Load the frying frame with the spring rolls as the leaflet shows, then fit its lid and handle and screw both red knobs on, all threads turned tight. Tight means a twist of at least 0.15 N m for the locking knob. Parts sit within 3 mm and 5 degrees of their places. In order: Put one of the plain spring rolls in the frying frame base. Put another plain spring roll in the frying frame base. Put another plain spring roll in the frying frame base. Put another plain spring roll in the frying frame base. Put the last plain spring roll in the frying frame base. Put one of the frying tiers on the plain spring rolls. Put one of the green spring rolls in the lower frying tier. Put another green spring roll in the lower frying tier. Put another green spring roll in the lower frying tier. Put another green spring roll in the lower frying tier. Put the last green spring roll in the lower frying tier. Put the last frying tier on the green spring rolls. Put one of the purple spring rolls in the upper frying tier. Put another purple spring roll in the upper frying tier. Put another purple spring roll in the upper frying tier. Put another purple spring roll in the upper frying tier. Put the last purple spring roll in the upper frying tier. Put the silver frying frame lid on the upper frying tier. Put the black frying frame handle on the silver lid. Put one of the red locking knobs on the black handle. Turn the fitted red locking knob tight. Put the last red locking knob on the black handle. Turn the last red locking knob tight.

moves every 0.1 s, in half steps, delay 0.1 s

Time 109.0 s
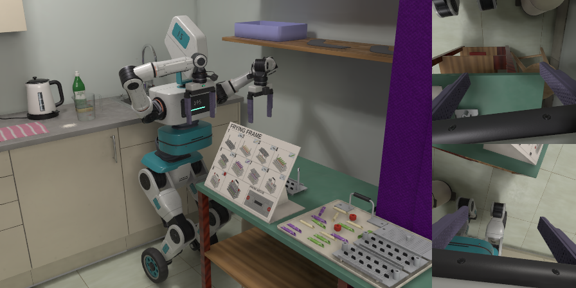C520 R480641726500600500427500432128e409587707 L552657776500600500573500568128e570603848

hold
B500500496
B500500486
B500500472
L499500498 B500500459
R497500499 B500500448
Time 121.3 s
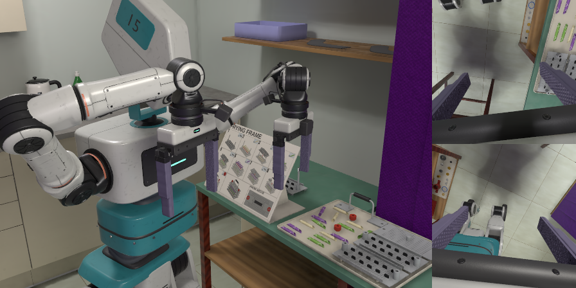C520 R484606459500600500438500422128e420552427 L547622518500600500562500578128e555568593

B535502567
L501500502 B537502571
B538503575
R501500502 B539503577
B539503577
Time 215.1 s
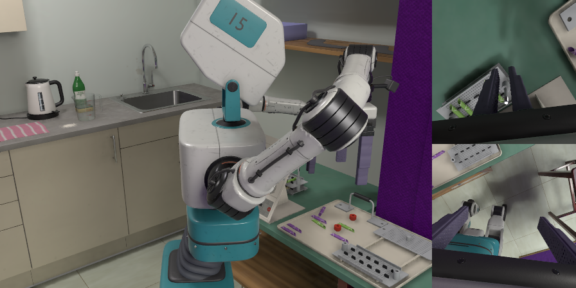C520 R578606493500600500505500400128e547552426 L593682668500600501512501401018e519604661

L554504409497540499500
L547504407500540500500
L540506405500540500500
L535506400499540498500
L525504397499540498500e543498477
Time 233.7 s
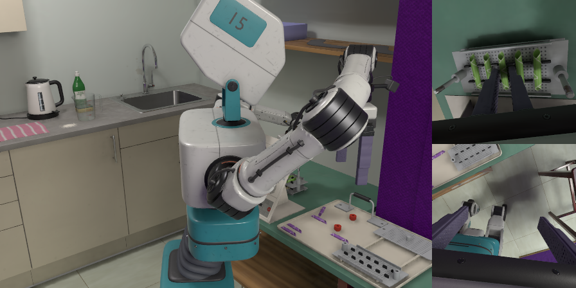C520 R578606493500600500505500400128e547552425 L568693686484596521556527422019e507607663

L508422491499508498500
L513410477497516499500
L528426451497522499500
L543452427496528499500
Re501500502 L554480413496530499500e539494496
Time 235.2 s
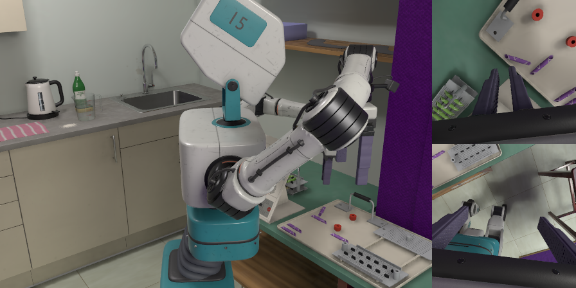C520 R578606493500600500505500400128e547552426 L599674623501599515490515402019e534605655

L530506393494532500500e562504459
L526506393494530502500e561504455
L523506391494530502500e558504452
L521506390494530502500e558504445
L519506391494530502500e555502442
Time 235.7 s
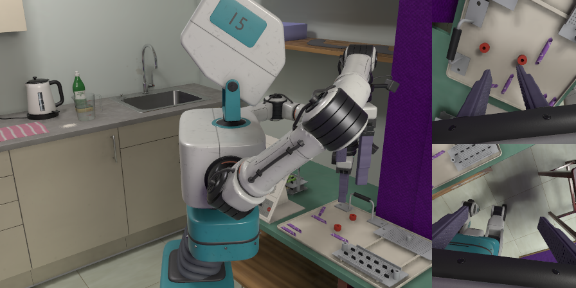C520 R578606493500600500506500400128e547552426 L607675593503599509461510408046e552605643

L515506390494530502500
L513506391494530502500
L508506390494530502500
L506506389494530502500
L504508389494530502500
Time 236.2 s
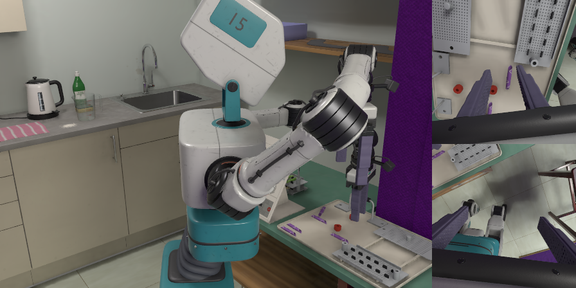C520 R578606493500600500506500400128e547552426 L611677562503600504436505423046e567607624

L502512392495530504500
L502526403497528503500
L501540420496522501500
L501542451498512501500
L502534480
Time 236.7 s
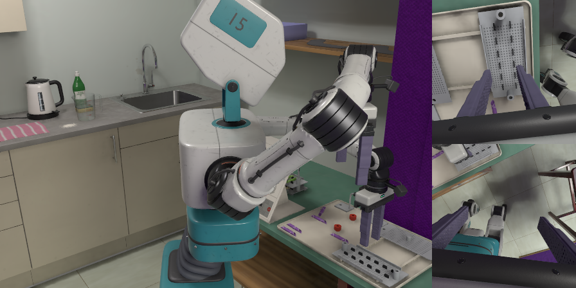C520 R578606493500600500505500400128e547552426 L611684536500600501419500441046e575611602

L501520496499502498500
hold
hold
hold
hold
Le501486502
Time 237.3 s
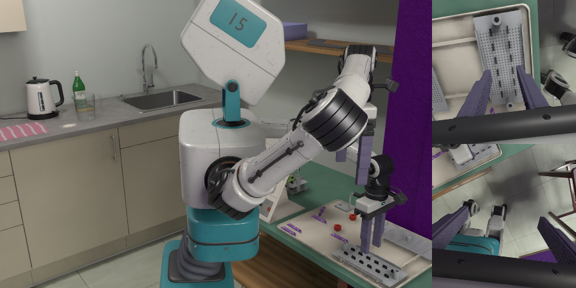C520 R578606493500600500505500400128e547552426 L611688535500600501418501442046e575613600

Le503470497
Le503460497
Re500500500 Le503456495
Le501460496
Le501478496
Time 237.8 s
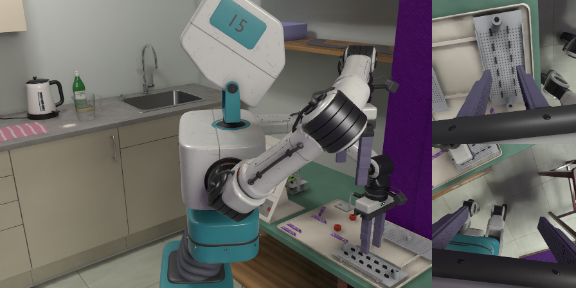C520 R578606493500600500506500400128e547553426 L611688535500600501418501442046e576606599

hold
hold
hold
hold
L500522500
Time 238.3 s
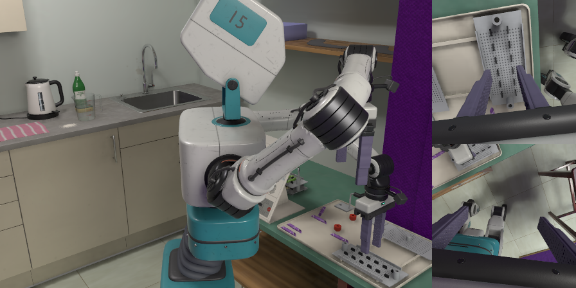C520 R578606493500600500505500400128e547552425 L611688535500600500418501442046e576603598

L500546500498500501500
L497554499
L499546498
L500530500
L500516500
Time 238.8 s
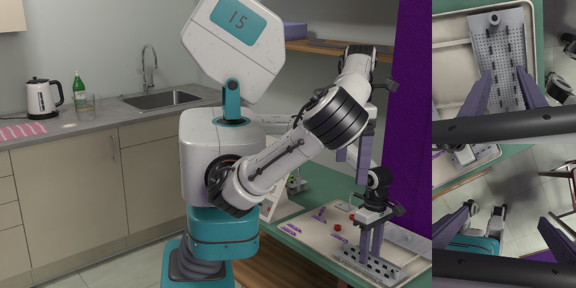C520 R578606493500600500505500400128e547552425 L611697535500600500418500442046e576609597

hold
L500502500
L500500500500500500460
L500500500500500500460
L500500500500500500460
hold
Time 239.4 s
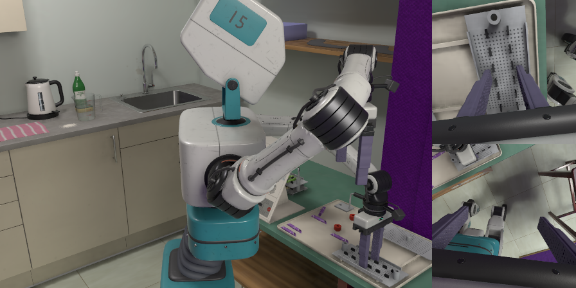C520 R578606493500600500505500400128e547552425 L611700535500600500418500442046e576610597

L500500500500500500490
L500500500500500500490
L500500500500500500490
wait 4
L500486500
L501468502
L500440506
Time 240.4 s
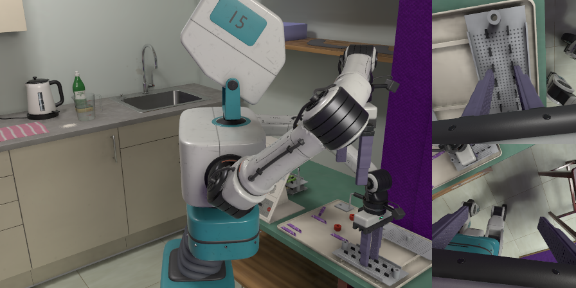C520 R578606493500600500505500400128e547552425 L611698535500600500418500442037e576610597

L497418518
L494418546
L491434575
L489452590e472466581
L488466599e464472583
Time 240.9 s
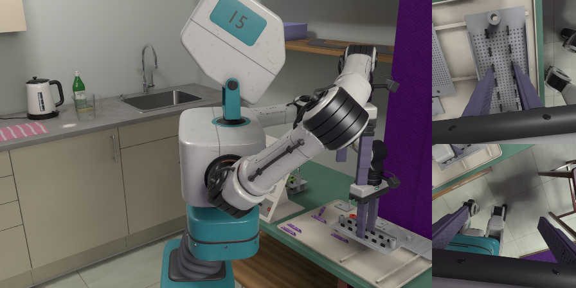C520 R578606493500600500505500400128e547552425 L610679547501600499418500442037e573599609

L487476603
L488482605
L488486605
L488486605
L488484605
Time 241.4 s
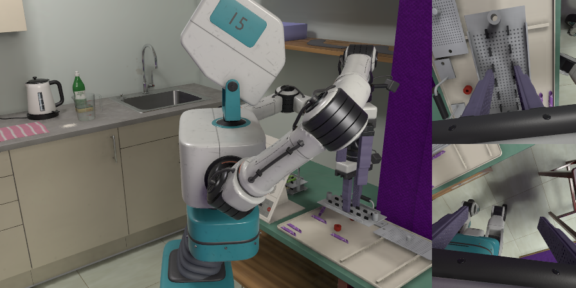C520 R578606493500600500505500400128e547552425 L606674575500600499418500442037e561595632

L488484605
L488484605e442496553
L488484605e442494546
L488484605
L487486603
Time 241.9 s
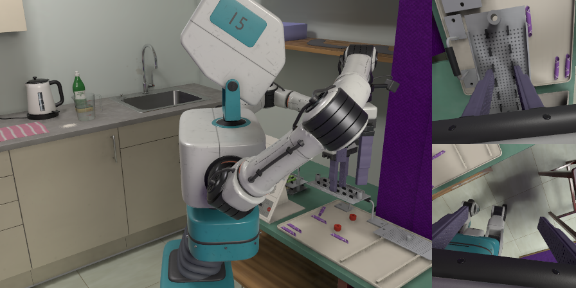C520 R578606493500600500505500400128e547552425 L603670605500600499418500442037e544595648

L488484605
L488484605
L488484605
L487484603
L487484603
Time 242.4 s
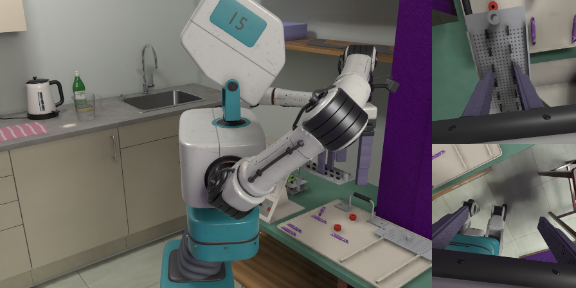C520 R578606493500600500505500400128e547552425 L599666631500600499418500442037e529597657

L489484602
L490484604
L488486605e485498505
L486486606e490494503
L488484605e498494501
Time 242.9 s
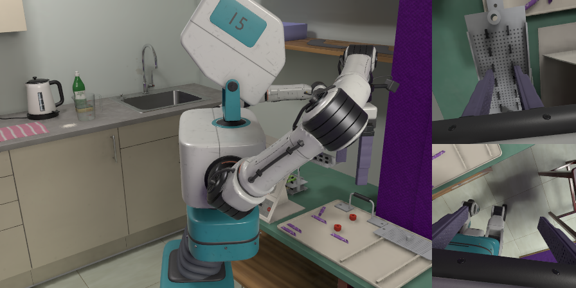C520 R578606493500600500505500400128e547552425 L596662663500600499418499442037e521598660

L489486602
L489490602
L490500598
L491508587
L496514558
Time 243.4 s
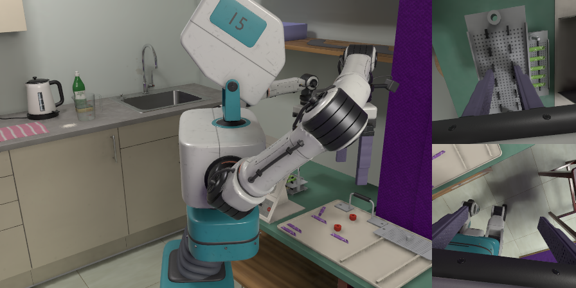C520 R578606493500600500505500400128e547552425 L592660688500600498418499442037e524597659

L499518530
L501512510
L503504501500500500500
hold
hold
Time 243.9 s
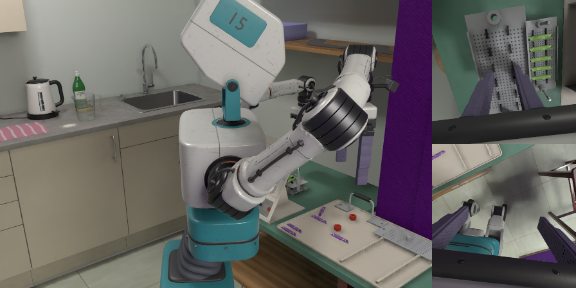C520 R578606493500600500505500400128e547552426 L591663697500600499418500442037e528598658

hold
hold
L478500490
L453500478
L426502467
L413506459
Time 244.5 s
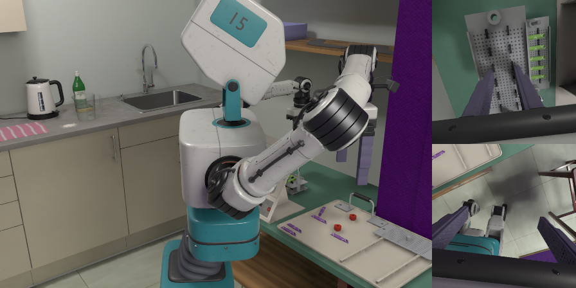C520 R578606493500600500505500400128e547552426 L587663695500600500418500442037e520599660

L419526459
L434544467
L460544481
L485534494
L497518499
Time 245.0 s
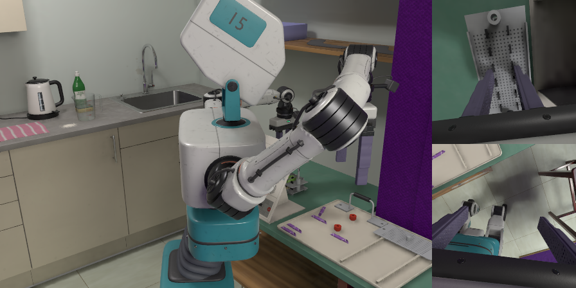C520 R578606493500600500505500400128e547552426 L568671686500600500418500442037e496606663

hold
hold
hold
hold
L502508499
L502516499
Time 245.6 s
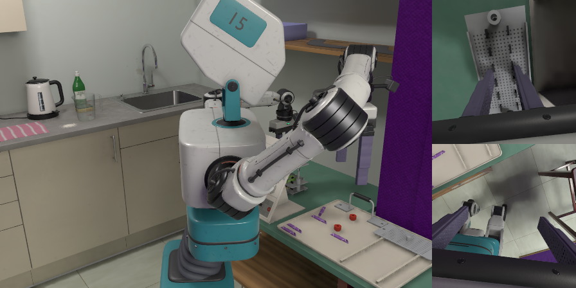C520 R578606493500600500505500400128e547552426 L568674686500600499418499442037e496606663

L500520500
L500520500
L500520500
L500516500
L500508500
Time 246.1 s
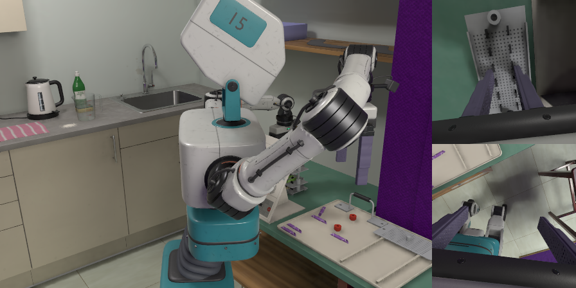C520 R578606493500600500505500400128e547552426 L568680686500600499418499442037e497606663

hold
hold
L500512500
L500524500
L500528500
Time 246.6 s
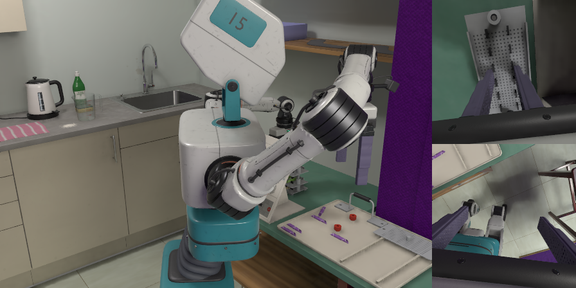C520 R578606493500600500505500400128e547552426 L568683686500600499418499442037e497606663

L500524500
L500516500
L500508500500500500510
L500502500500500500509
hold
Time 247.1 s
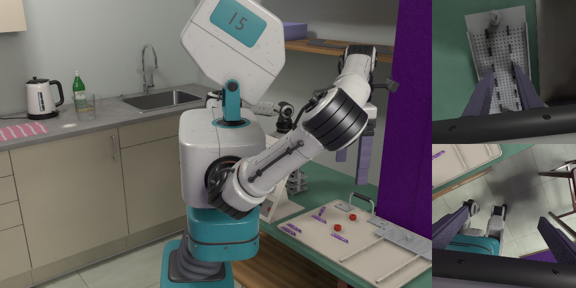C520 R578606493500600500505500400128e547552426 L568687686500600499418499442037e498606663

hold
hold
hold
L500478500
L501452497
L511430488
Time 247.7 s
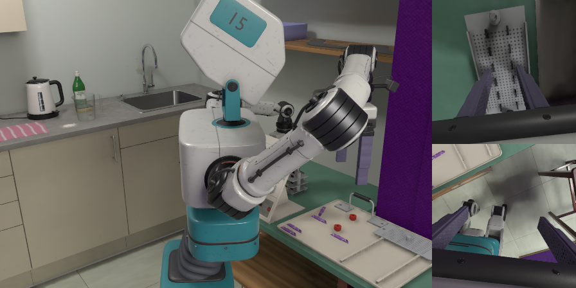C520 R578606493500600500505500400128e547552426 L568686686500600499418499442046e498606663

L522422476500500500473
L541436453
L556458433
L564480424
Re500500500 L567494421500502500500e559478493
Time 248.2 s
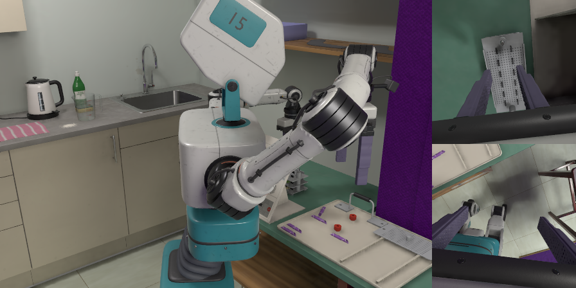C520 R578606493500600500505500400128e547552426 L576669676500600499418500442038e503604663

L564500420
L561498417
L555502412
L550500410
L543500406500502500500
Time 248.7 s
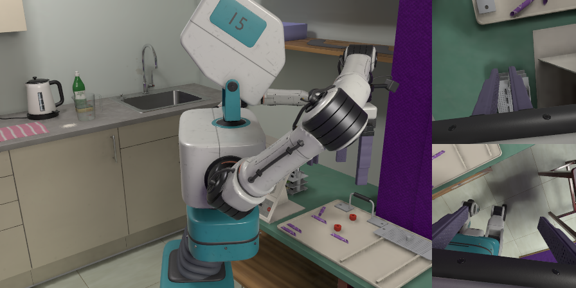C520 R578606493500600500505500400128e547552426 L594668653500600500418500443019e519599661

L533500403
L520498401
L505500399e534486482
L486500399497502499500
L466500404
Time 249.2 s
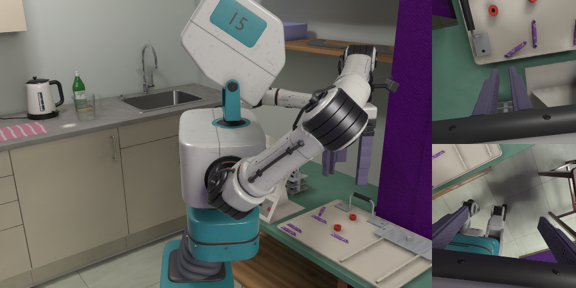C520 R578606493500600500505500400128e547552426 L601668626499600500417500444019e533596655

L447500414
L433500425
L422500435500502500500
L414502444
L410508451e477498512
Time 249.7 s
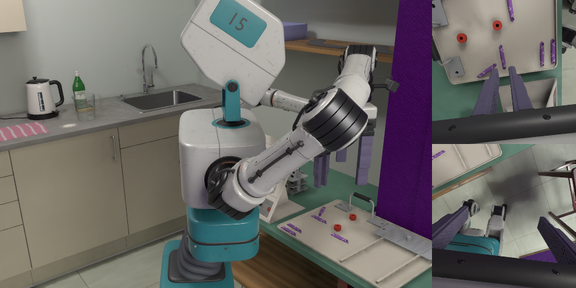C520 R578606493500600500506500400128e547552426 L586668603501600500417501445019e532595655

L411518460
L427544469
L446570478
L472584486
L490582495498502501500
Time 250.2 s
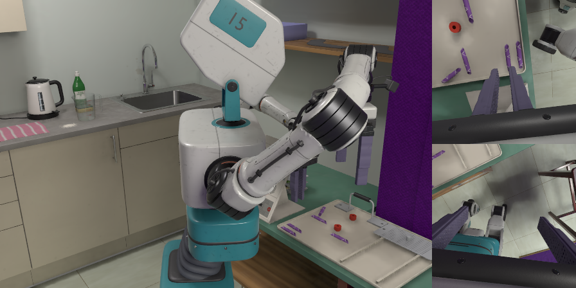C520 R578606493500600500505500400128e547552426 L566675593501600501417501445019e529598657

L497562499
L500538500
L500516500
L500504500
hold
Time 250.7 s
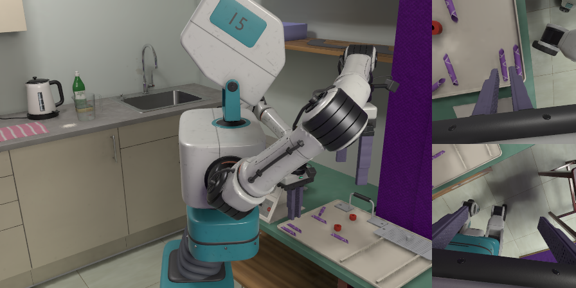C520 R578606493500600500505500400128e547552426 L564692592500600500416500446019e531604656

hold
hold
L501520502e507498496
L501538502e513506494
L502544499
L500540500
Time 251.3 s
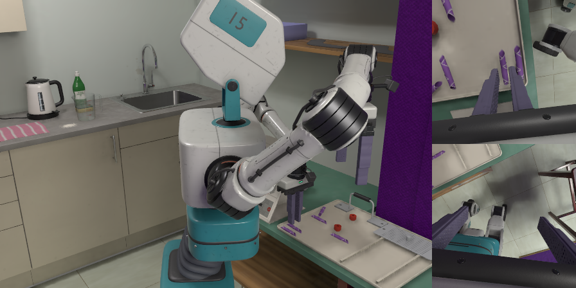C520 R578606493500600500505500400128e547552426 L564696592500600500416500445019e533604656

L500526500
L500512500
L500504500
hold
hold
L500500500500498500493
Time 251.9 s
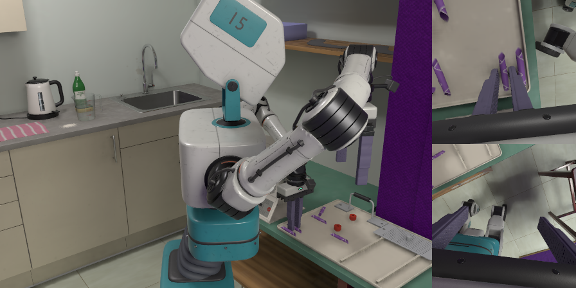C520 R578606493500600500505500400128e547552425 L564702592500600500416500446019e534607655

hold
hold
hold
hold
hold
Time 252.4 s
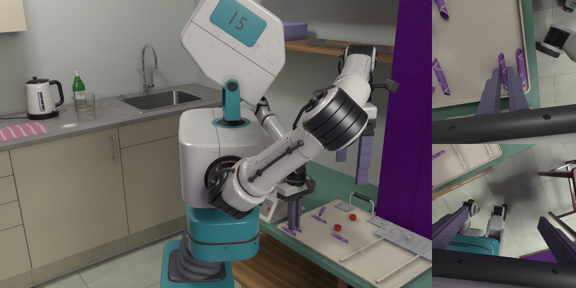C520 R578606493500600500505500400128e547552425 L564702592500600500417500445012e534607655

hold
hold
L500478500
L500452500
L500424500500492500500
